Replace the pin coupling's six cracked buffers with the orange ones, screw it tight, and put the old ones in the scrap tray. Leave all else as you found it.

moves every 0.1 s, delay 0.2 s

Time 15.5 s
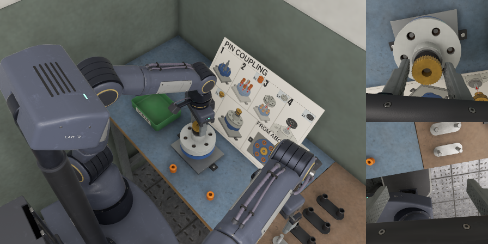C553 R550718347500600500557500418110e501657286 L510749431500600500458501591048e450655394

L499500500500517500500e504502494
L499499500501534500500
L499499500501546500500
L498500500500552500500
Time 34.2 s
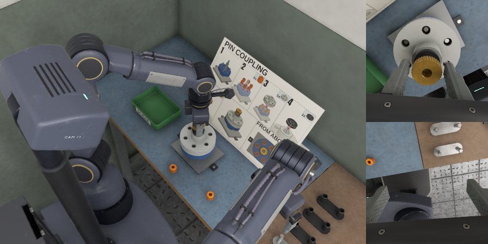C553 R550718347500600500557500418110e501658286 L510748431500600500495500400048e441656414

L499499500500555500500
L499500499500554500500e499501504
L499500500500556500500
L499499500500556500500
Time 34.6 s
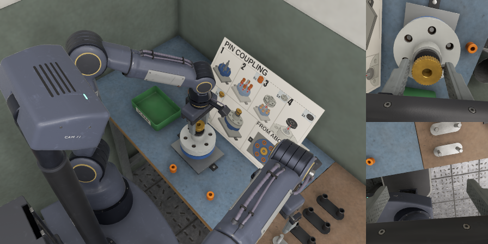C553 R550718347500600500557500418110e501658286 L510748431500600500424500435048e440656418

L499499500500555500500
L499499500500554499500
L499500499500556500500
L499500499500556500500
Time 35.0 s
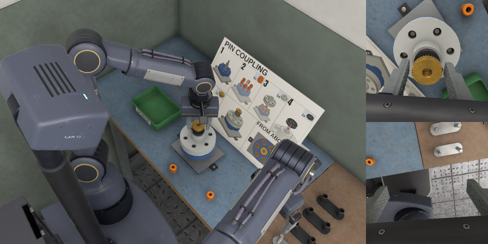C553 R550718347500600500557500418110e501658286 L510748431500600500403500522048e439657421

L499499500500554500500
L499499500500549500500
L499499500500542500500
L499500500500525500500
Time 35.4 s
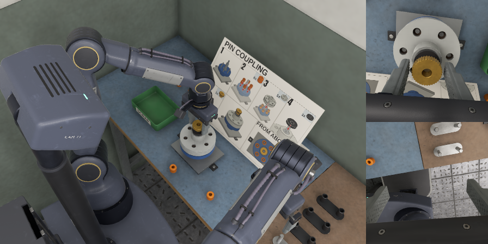C553 R550718347500600500557500418110e501658286 L510748431500600500440500580048e438658423

hold
hold
L499499499499500500477
hold
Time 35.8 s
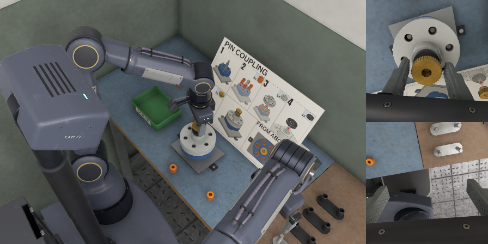C553 R550718347500600500557500418110e501658286 L510748431500600501468500595048e438659425

hold
hold
hold
hold
